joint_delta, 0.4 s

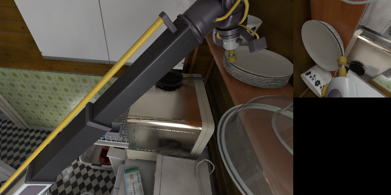R joints 16 133 313 313 0 -104 -100, 919 -244 1787, 46 -13 -88, -88 7 -48, 40. Torso joints 704. Camera 482 -441 2006, 40 60 -69, 84 -54 2

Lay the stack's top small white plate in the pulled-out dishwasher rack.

R500497500500501527501500
